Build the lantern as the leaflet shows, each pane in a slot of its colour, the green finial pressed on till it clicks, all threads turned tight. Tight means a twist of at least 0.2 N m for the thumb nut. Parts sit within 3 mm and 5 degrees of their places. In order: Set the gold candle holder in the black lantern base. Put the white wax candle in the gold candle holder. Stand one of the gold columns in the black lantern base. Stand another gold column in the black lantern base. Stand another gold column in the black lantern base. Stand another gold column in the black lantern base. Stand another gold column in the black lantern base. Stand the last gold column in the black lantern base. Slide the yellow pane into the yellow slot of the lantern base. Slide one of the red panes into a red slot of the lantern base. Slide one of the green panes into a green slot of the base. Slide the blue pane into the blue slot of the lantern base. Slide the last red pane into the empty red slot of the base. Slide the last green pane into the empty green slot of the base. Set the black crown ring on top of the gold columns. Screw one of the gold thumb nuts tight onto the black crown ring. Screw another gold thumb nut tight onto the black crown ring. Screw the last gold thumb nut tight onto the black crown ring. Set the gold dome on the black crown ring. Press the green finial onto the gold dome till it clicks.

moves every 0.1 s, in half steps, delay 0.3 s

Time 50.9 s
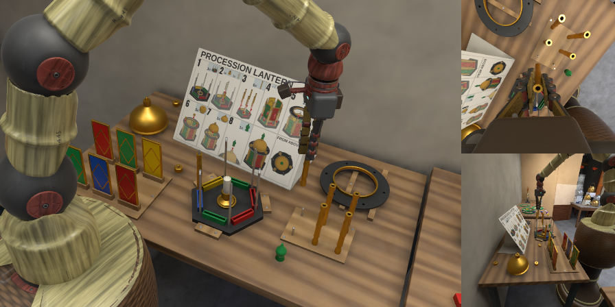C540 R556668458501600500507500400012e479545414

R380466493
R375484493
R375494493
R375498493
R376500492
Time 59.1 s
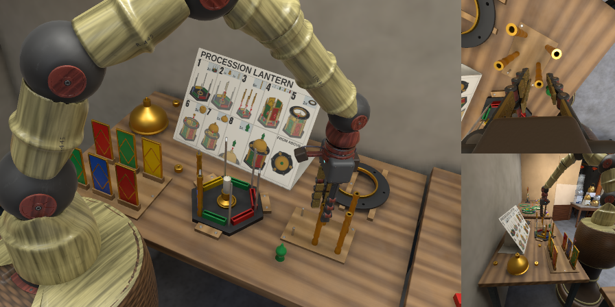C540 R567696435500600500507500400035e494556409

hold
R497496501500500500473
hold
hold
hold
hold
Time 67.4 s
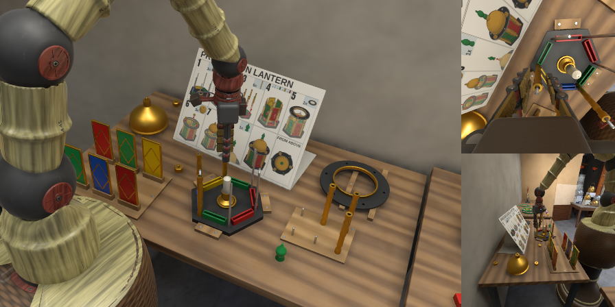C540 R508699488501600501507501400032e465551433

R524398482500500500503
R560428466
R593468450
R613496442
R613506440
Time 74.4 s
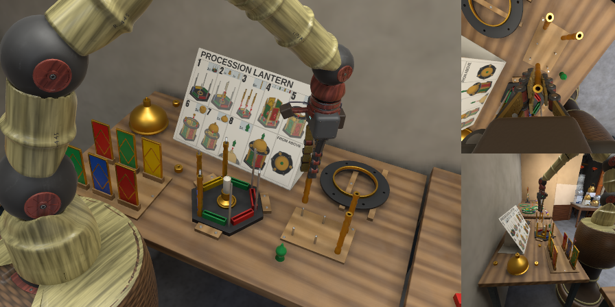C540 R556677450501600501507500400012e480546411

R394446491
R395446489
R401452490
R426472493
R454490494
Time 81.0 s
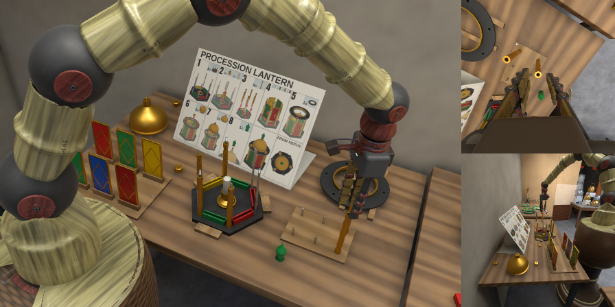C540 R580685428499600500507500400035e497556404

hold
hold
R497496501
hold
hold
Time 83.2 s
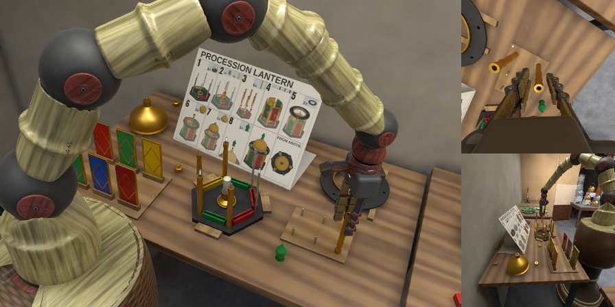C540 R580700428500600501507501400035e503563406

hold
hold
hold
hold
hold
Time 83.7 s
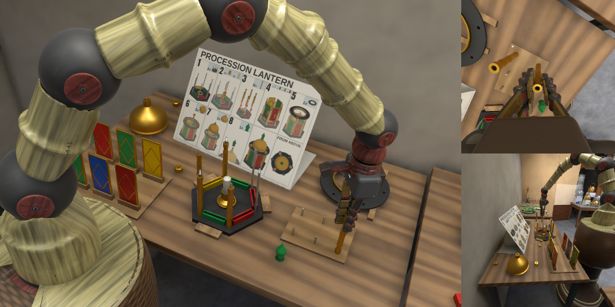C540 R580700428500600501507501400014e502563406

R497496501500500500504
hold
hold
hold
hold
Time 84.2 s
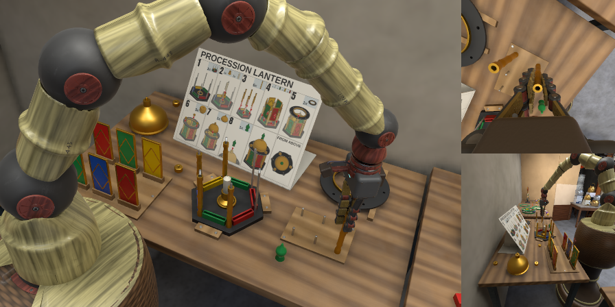C540 R580700428500600500507500400012e503563406

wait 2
R496474498
R495448502
R479424517
R459418536
R437422557
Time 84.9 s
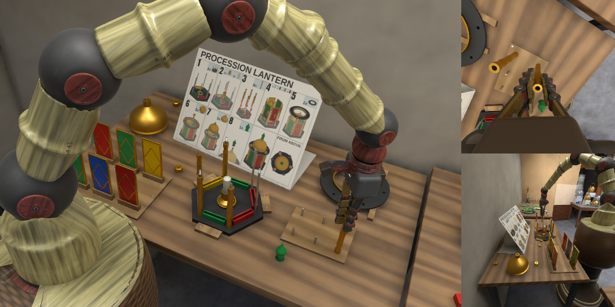C540 R580699428500600500507500400013e502562406

R424432569
R418440577
R418444579
R416446578
R414446577502500501500
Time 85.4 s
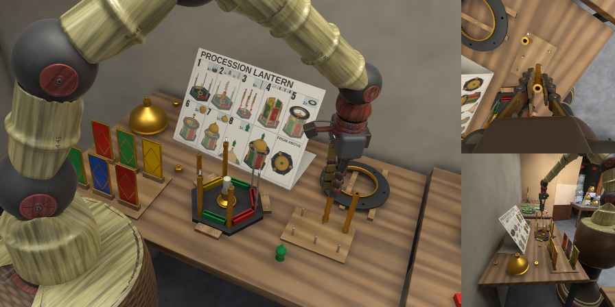C540 R568680439501600500507500400013e487550408

R414446577
R414448577
R416448578
R419452575
R438470558
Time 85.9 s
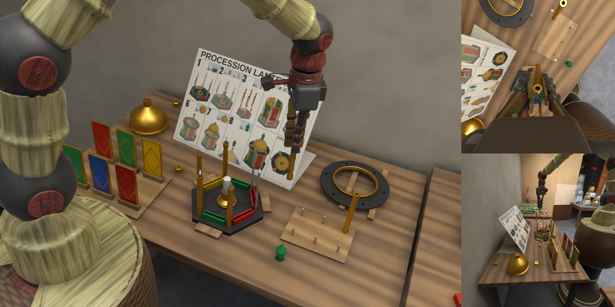C540 R546666461502600501507500400013e470541412

R459490536
R482500516
R495498502
hold
hold
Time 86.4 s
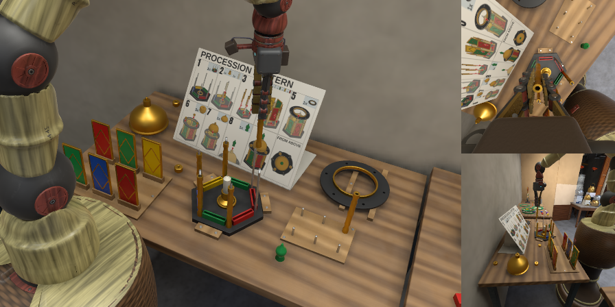C540 R528657478501600500507500400013e460537415

hold
hold
R498506499
R498514499502500501500
R499518497
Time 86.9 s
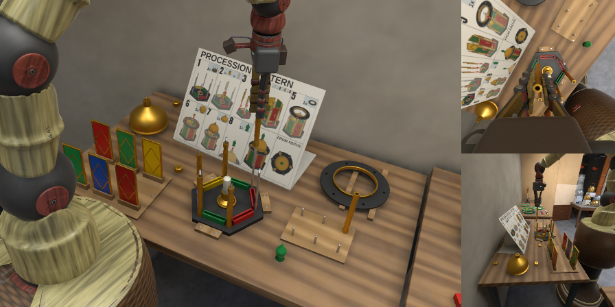C540 R527657479501600501507501400012e460537415

R499518497
R499526497
R498542499
R499566497
R499586497
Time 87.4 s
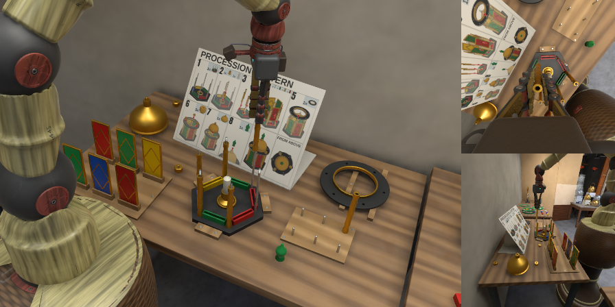C540 R527662479500600501507501400013e461538416

R499596497
R499594497
R497584497
R497572497
R499548497
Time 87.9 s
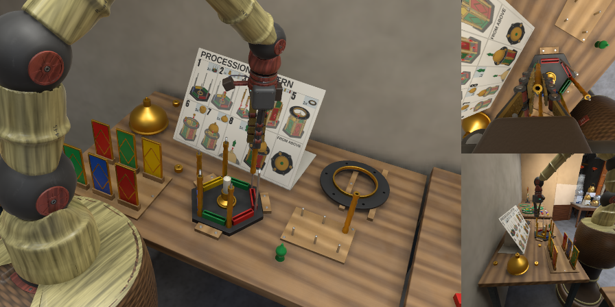C540 R527684479500600501507501400012e468545423

R499526497
R498508499
hold
hold
R499496497500500500519
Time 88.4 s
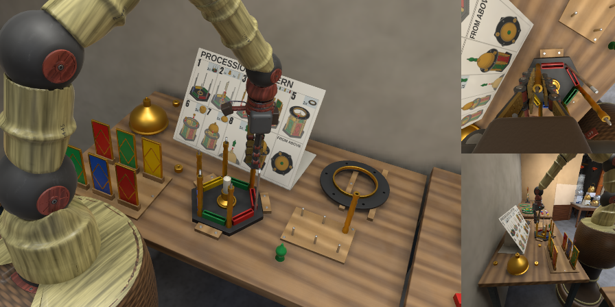C540 R527699479500600501507501400012e474553429

hold
hold
hold
hold
hold
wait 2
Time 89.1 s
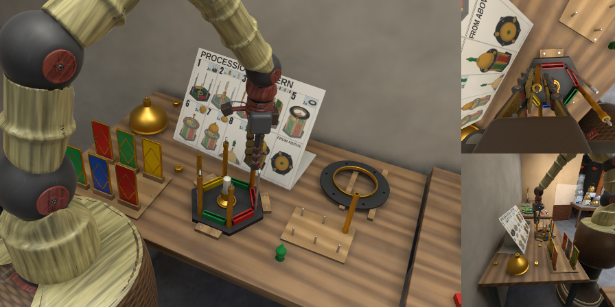C540 R527699479500600501507501400021e475553429

hold
hold
hold
hold
hold
hold
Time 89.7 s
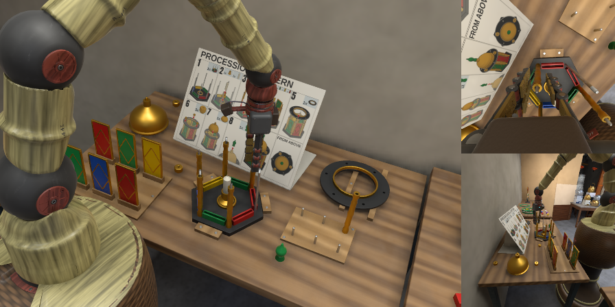C540 R527699479500600501507501400032e475553429

hold
R499470497
R500440496
R504410495
R514400489499500502503
R548424472
R585462453
R603492444
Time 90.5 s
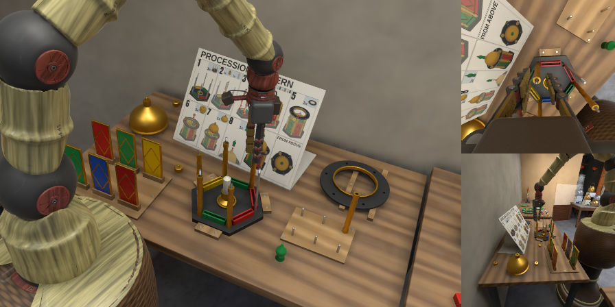C540 R527691479501600502507502400032e470548425

R605504443
R602508441
R599508442499500497500
R599508442
R601510443
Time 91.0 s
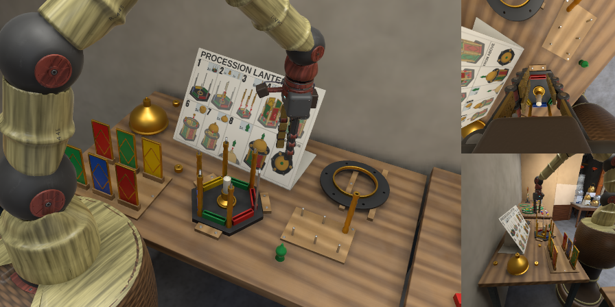C540 R549678467499600501507502400035e478548419

R600512445
R592516448
R569516459
R546514473
R519506487
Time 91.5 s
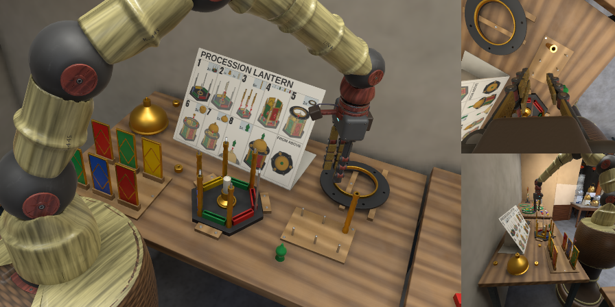C540 R577682451499600501507501400035e495557415

hold
hold
hold
hold
hold
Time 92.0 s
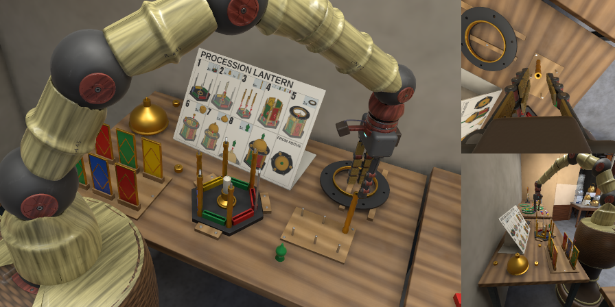C540 R588685445499600501507501400035e503563412

R497498501
hold
hold
hold
R496516500498500499500
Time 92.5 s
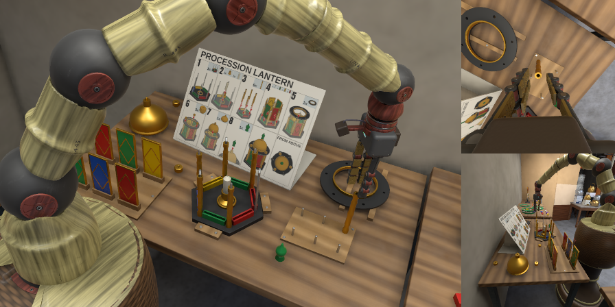C540 R588685445500600501507501400035e503563413

R496538500
R496554500
R496552498
R496540498
R496524498
R498508499
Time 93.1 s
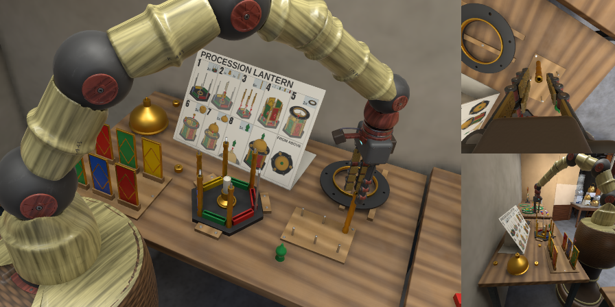C540 R588693445500600500507500400035e505567414

R496500498
hold
R496496498500500500473
R497496501
hold
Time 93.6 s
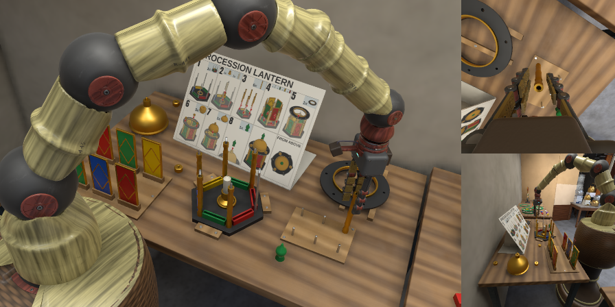C540 R588700445500600500507500400035e507570415

hold
hold
hold
hold
hold
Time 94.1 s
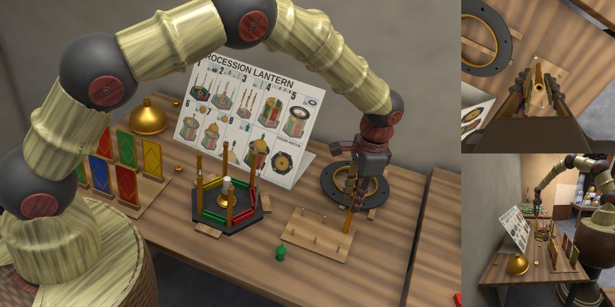C540 R588700445500600500507500400020e507570415

hold
hold
hold
hold
hold
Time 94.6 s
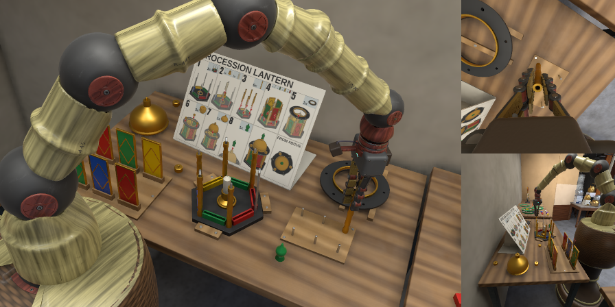C540 R588700445500600500507500400013e507570415

hold
R496494498
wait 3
R498476499
R496452500
R488426503
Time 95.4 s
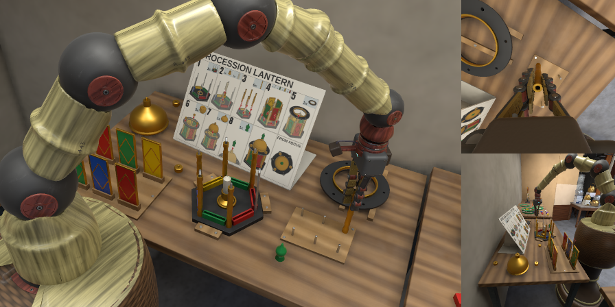C540 R588700445500600500507500400013e507570415

R472416505
R442420511
R414432515
R399440519
R398440521501500503500
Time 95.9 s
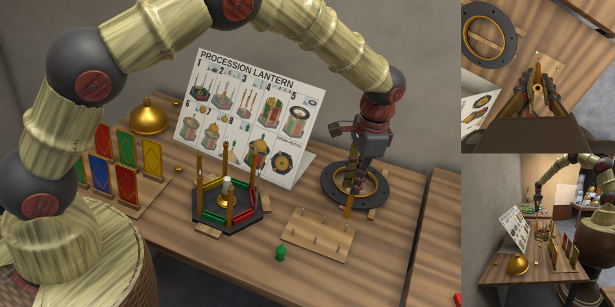C540 R584685446501600500507500400013e501562413

R398442521
R400442520501500503500
R400442520
R399442519
R400442520501500503500
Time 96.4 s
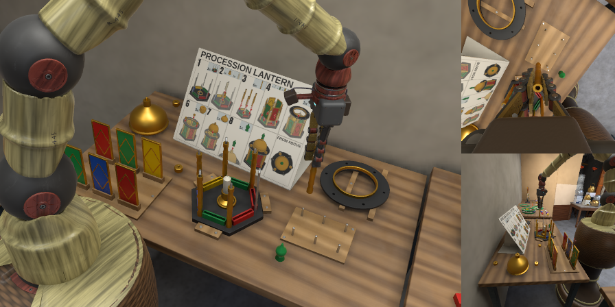C540 R560670451501600501507501400013e480545411

R406448518
R431468512
R457490507
R480502504
hold
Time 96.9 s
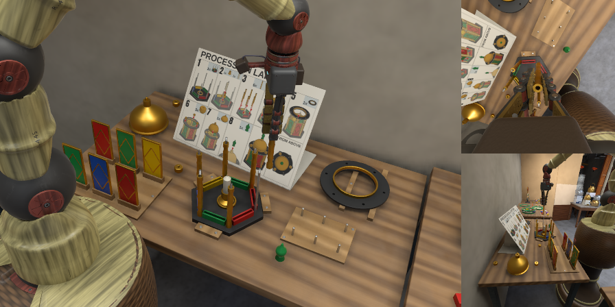C540 R532655457501600501507501400013e458534405

hold
hold
hold
hold
hold
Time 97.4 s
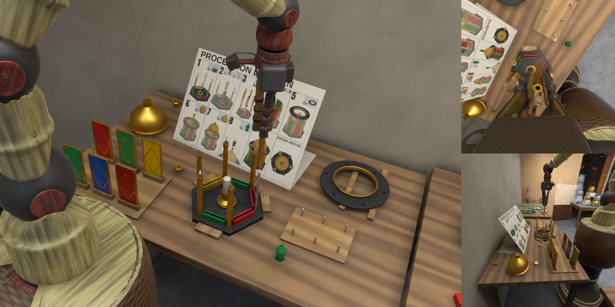C540 R528655458500600501507501400013e455533404

R501498498
hold
hold
hold
R499504497
R501514498499500502500
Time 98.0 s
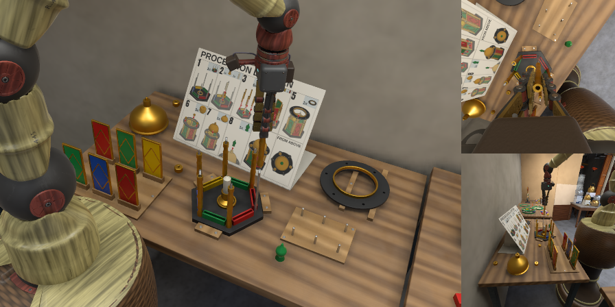C540 R528655458500600501507501400013e455533404

R501518498
R501520498
R499530497
R496544498
R496568498
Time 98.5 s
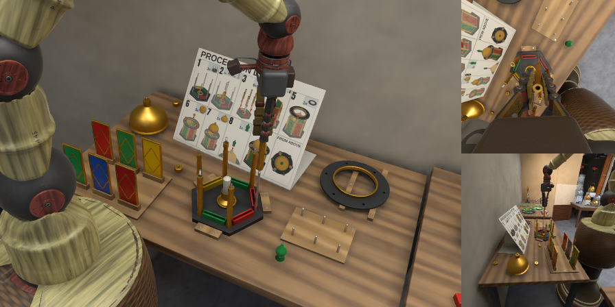C540 R529658458499600501507501400013e457534406

R496588498
R499598497
R499598497
R497590497
R496576498
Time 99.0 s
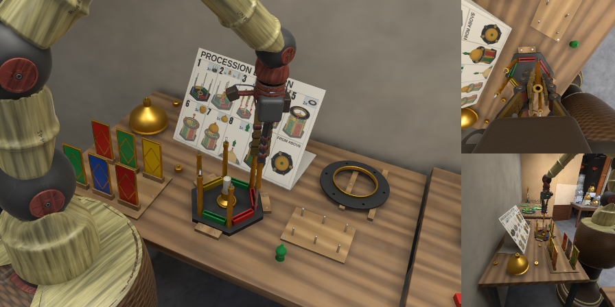C540 R529677458498600501507501400013e464539410

R497550497
R497528497
R497510497
hold
hold
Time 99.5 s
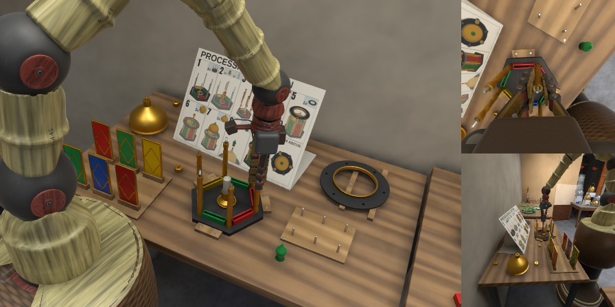C540 R529698458499600501507501400013e474548418

R498496499
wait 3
R499498497500500500519
hold
R497496497
hold
hold
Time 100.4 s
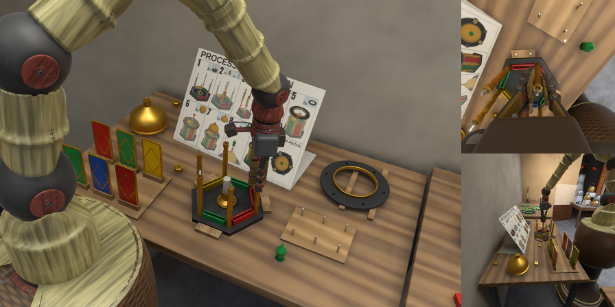C540 R529699458499600501507501400013e475549418

hold
hold
hold
hold
hold
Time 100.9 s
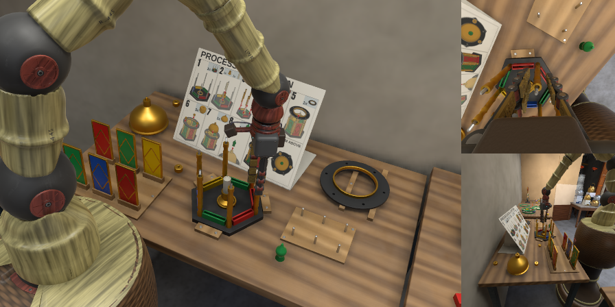C540 R529699457499600501507501400032e475549418

R498470499
R498442499
R496412500
R485402504500504500496
R453424520500510500500
R419458538500514500500
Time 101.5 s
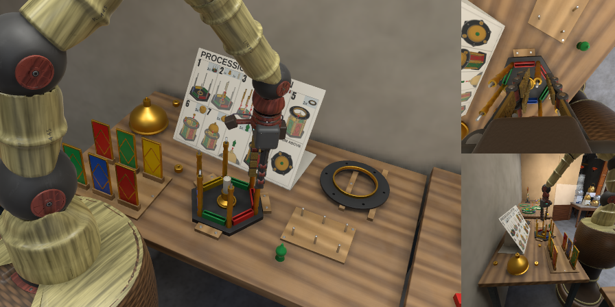C540 R529691457499600501507501400032e472546416

R399486548500518500500
R394500548500520500500
R393506546499524502500
R393506546501526503500
R395508546502526501500
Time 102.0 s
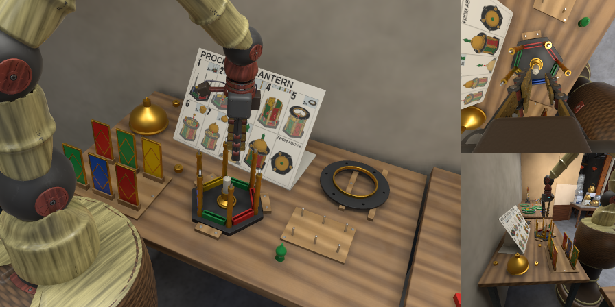C540 R514677465500600501497501400028e457538412

R396510545502526501500
R396510545501526503500
R396512545501524503500
R399514544501520503500
R405514540501518503500
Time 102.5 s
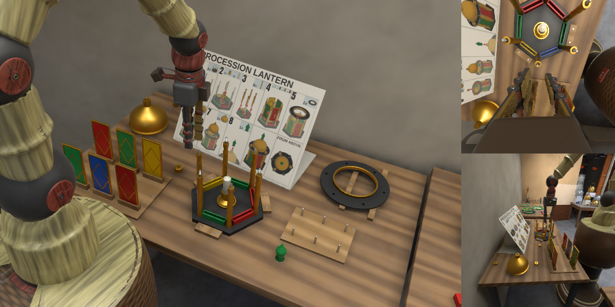C540 R483680479501600500471501404028e446537415

R426514532501512503500
R451514521502506501500
R478508510504504502500
hold
R500498496501500503500
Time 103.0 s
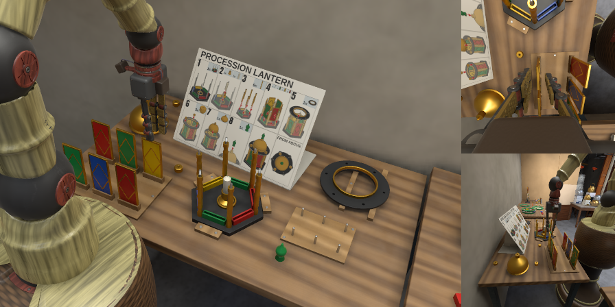C540 R459685490501600499457500410028e438538422

hold
R498502499
R501522498497498503500
R502542496494498504500
R502546496
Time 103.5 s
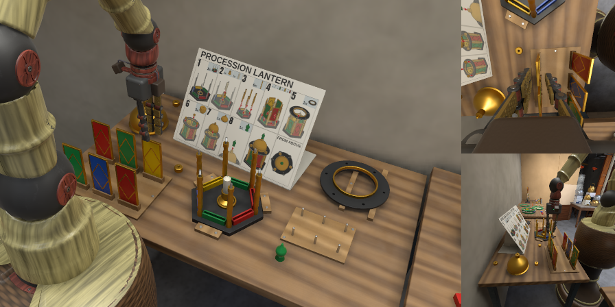C540 R457686491500600500456501410028e438539423

R502536496
R500516496500500500500
hold
hold
R501496498500500500472
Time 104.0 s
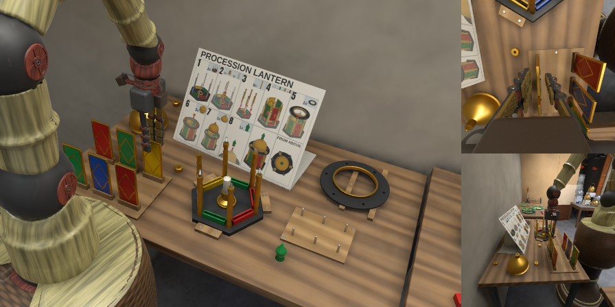C540 R457696491498600497456497410028e440544431

hold
hold
hold
hold
hold
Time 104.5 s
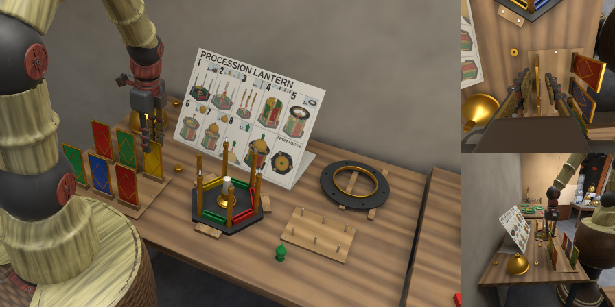C540 R457696491498600497456496410027e440544432

hold
hold
hold
hold
hold
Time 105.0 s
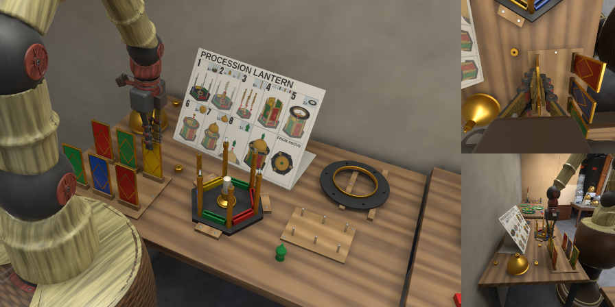C540 R457696491498600497456496410005e440544432

hold
hold
hold
hold
hold
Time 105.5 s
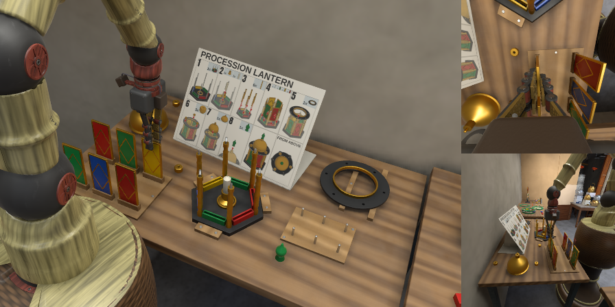C540 R457696491498600497456496410004e440544432

R502496496
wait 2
R501476498
R505454498500498500500
R521434497500490500500
R542426495501478498500
R565424492500458500500
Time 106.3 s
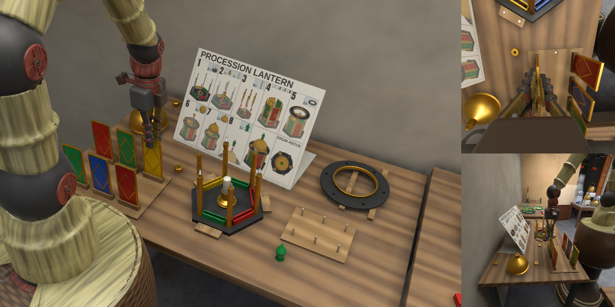C540 R457693491498600497457496410004e440543431

R579430490500440500500
R584436490502432501500
R580440488503428499500
R580438488501428498500
R580442488501430498500
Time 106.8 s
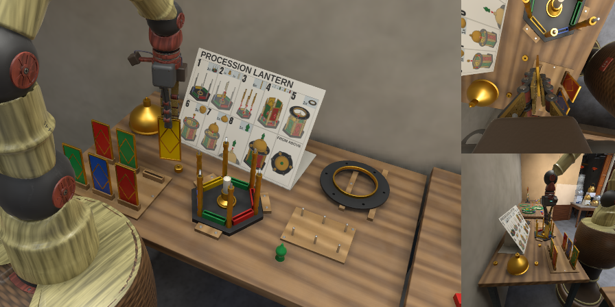C540 R470676490499600498485498401004e441537420

R578468489500442500500
R564508490500456500500
R538558493501476498500
R513590495501492498500
R500590491
